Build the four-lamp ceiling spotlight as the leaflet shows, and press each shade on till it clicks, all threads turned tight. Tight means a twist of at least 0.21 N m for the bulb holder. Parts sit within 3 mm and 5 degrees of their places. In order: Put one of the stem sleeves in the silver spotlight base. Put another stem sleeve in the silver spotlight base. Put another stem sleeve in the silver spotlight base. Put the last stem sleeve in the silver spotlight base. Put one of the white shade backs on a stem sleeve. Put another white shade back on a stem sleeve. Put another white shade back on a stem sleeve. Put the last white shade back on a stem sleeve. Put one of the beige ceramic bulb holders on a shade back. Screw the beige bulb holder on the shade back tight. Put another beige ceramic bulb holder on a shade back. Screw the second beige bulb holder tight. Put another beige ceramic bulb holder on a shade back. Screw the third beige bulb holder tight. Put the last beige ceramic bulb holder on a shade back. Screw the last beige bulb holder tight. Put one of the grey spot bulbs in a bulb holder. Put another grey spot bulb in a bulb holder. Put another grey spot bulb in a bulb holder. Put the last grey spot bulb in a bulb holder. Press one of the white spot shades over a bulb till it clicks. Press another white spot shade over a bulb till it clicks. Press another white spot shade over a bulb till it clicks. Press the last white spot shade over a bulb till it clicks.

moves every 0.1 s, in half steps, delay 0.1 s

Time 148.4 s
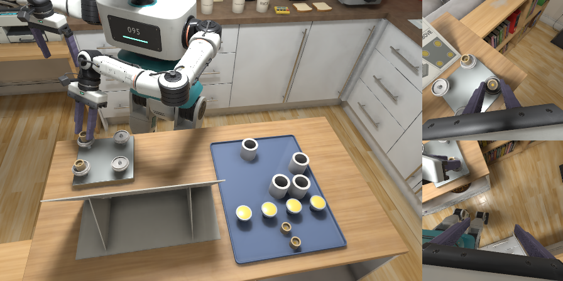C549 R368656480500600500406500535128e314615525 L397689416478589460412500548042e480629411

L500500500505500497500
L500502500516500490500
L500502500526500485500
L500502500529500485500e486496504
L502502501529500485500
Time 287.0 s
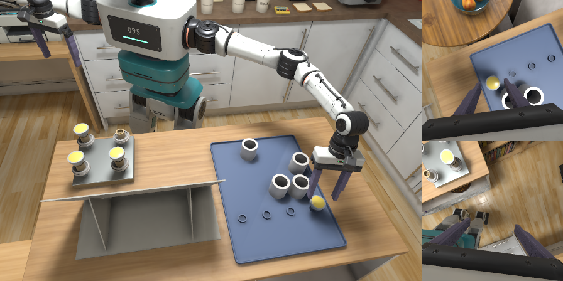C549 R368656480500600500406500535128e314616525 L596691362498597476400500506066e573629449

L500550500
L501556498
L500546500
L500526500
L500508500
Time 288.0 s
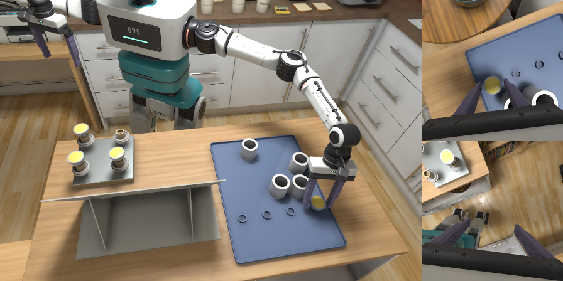C549 R368656480500600500406500535128e314616525 L596702362498597476400500506048e572630449

hold
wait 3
L500486500
L500468500
L496448502
L489436504
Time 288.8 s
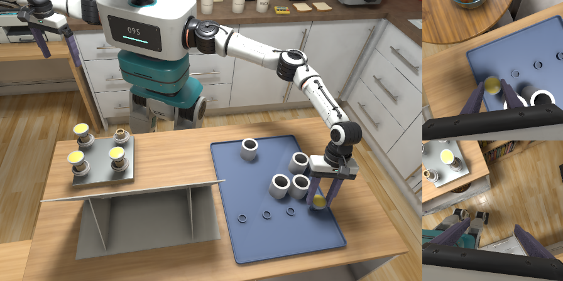C549 R368656480500600500406500535128e314616525 L596698362499597477400500506048e573629450

L467428511
L442430519
L420450529
L405476534
L396492535
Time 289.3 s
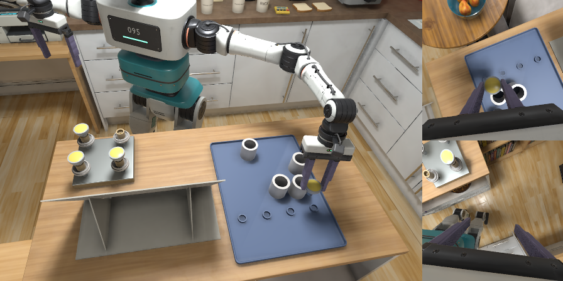C549 R368656480500600500406500535128e314615525 L582681367500597476400501506048e577626459

L393496535
L392496536
L394498538
L395498536
L393496535
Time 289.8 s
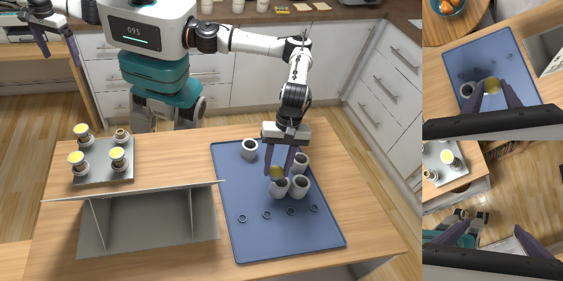C549 R368656480500600500406500535128e314615525 L554680377500597476400501506048e578625464

L393496535
L395498536
L393498535
L393496535
L395496536
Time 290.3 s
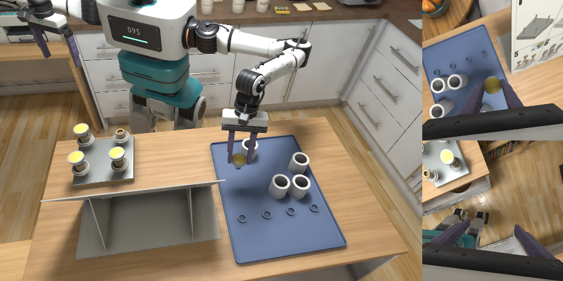C549 R368656480500600500406500535128e314615525 L525679387499597476400501506048e576626456

L395496536
Re500502500 L396496535e464506432
L396496535
L396494535
L395496536
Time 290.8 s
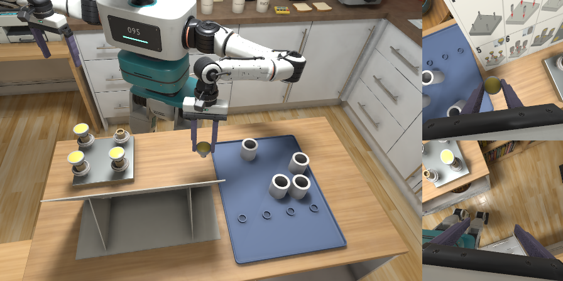C549 R368656480500600500406500535128e314616525 L497677397499597476400500506048e564629437

L396496535
L396496535
L395496536e405496426
Re499502502 L395494536e399480437
L396494535e398454449
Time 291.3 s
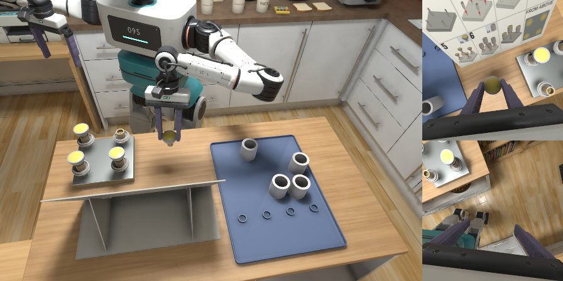C549 R368656480500600500406500535128e314616525 L469676407499597476400501506048e539628416

L396496535e395454460
L398496536e393466468
L398496536e392466478
L403496533e396466489
L411498529e405476497
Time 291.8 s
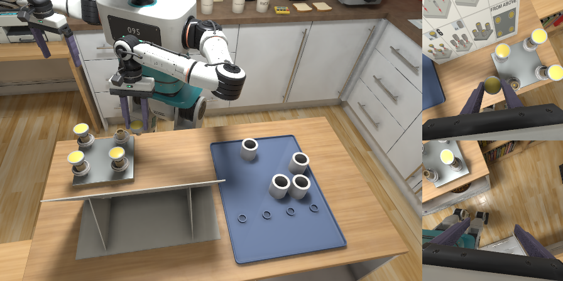C549 R368656480500600500406500535128e314616524 L441675417499597476400501506048e509617409

L434504522e431488501
L456510515e457502500
L479506506
L495502503
hold
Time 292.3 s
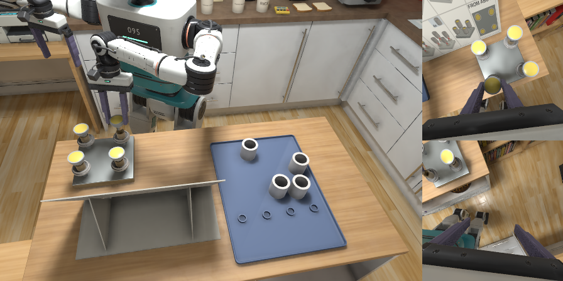C549 R368656480500600500406500535128e314616525 L428676422499597477400500506048e498616409

hold
L501500498
hold
hold
hold
L500508500
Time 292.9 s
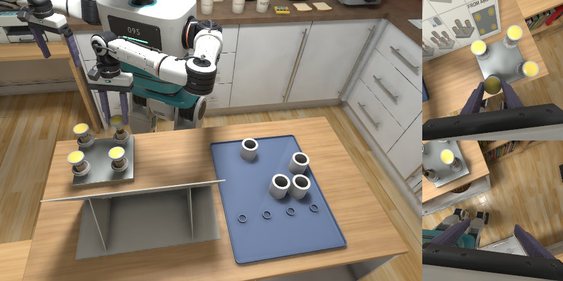C549 R368656480500600500406500535128e314616525 L428676422498597477400500506048e498616409

L498516499
L498516499
L500514500
L500516500
L500516500
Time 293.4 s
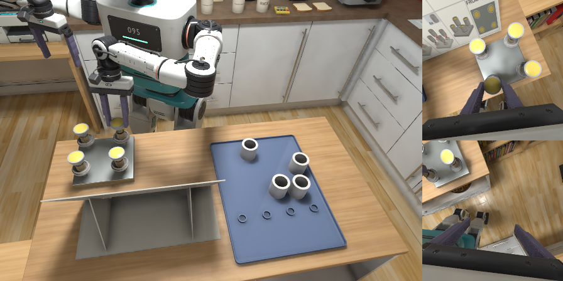C549 R368656480500600500406500535128e314616525 L428681422499597477400500506048e498618409

L500516500
L500514500
L500508500
hold
hold
L500502500500500500518
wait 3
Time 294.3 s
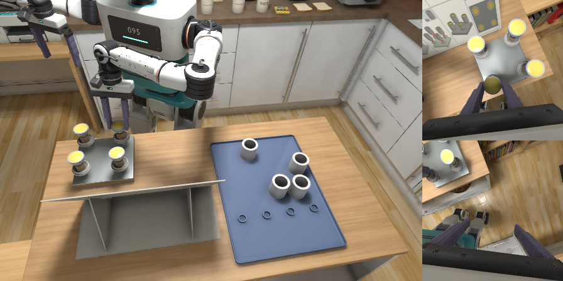C549 R368656480500600500406500535128e314616525 L428683422498597476400500506048e498620408

hold
hold
L501490498
L503474500
L511454499
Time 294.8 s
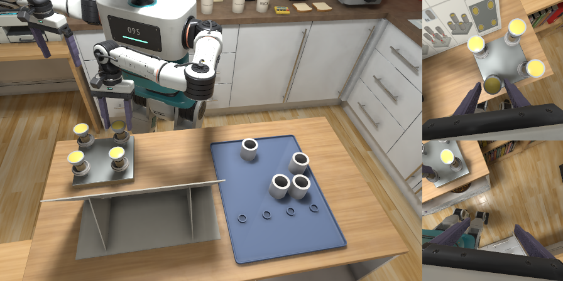C549 R368656480500600500406500535128e314616525 L428682422499597477400500506066e498618409

L527438499
L554444499501500498509
L581470498504500498500
L598496497506502500500e604502511
L602512498506502500500
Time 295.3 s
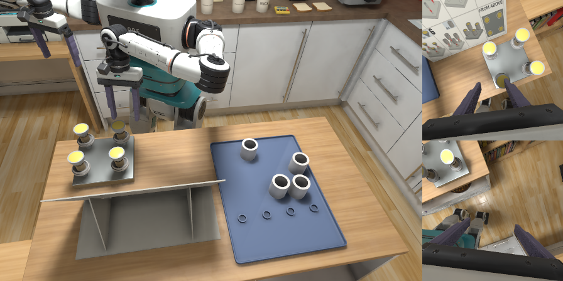C549 R368656480500600500406500535128e314616525 L442670421498598478400500506075e516615410

L602518498507502498500
L602520498507502498500
L600520497507502498500
L602520498507502498500
L602520498507502498500
